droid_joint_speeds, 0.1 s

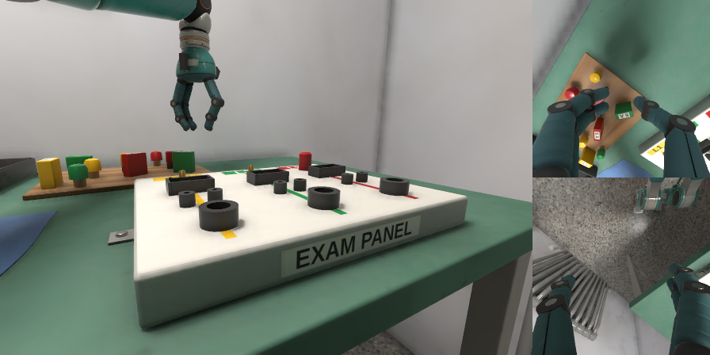R joints 46 125 11 131 -50 87 142, 334 -286 155, 0 0 -100, 0 100 0, 126, tips 0 -75 146, 12 74 147, -12 74 147. L joints 122 55 -70 43 -90 102 -83, 681 303 106, 0 0 -100, -17 -99 0, 34, tips 0 26 145, 12 -25 146, -12 -25 147. Torso joints 324. Base. Head 14 12. Camera 178 23 99, 95 24 -20, 25 -97 0

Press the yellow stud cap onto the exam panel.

[0.01, 0.00, 0.00, 0.00, 0.00, 0.00, 0.00, 0.00, 0.000, 0.000, 0.000, 0.000, 0.000, 0.000, 0.000, 0.000, 0.000, 0.10, -0.38, -0.11, -1.24, -0.13, -0.07, -1.26, 0.73, 0.000, 0.000, 0.000, 0.000, 0.000, 0.000, 0.000, 0.000, 0.000, 0.000, 0.000, 0.000, 0.00, 0.00, 0.00]
